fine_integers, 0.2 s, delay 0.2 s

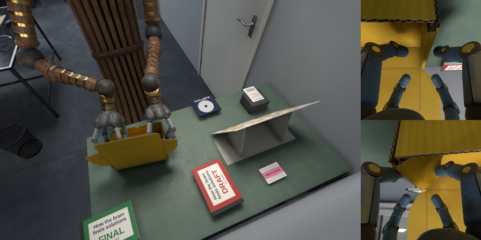R 654 -188 82, 65 -24 -72, 72 50 48, 77, tips 0 -48 179, 50 2 179, 0 48 179, -47 0 179. L 712 53 84, 69 -10 -72, -39 78 -49, 76, tips 0 48 178, 48 1 178, 0 -48 179, -48 0 179. Base. Camera 1152 -17 849, -55 21 -81, 38 92 -2
65361,-18760,8156,12692,20172,1964,7651,0,-4767,17902,4993,154,17937,-35,4844,17919,-4729,-30,17898,71214,5277,8405,-7490,22975,-4341,7620,0,4778,17850,4772,52,17846,15,-4802,17899,-4793,11,17886,0,0,0

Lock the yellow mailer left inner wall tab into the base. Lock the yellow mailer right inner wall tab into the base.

65979,-21811,6664,10923,21277,2774,7594,0,-4749,17899,4862,6,17844,-52,4836,17928,-4762,-27,17907,71263,7900,6928,-7072,23157,-4504,7615,0,4716,17870,4812,118,17849,3,-4788,17905,-4785,59,17893,21,-9,-5
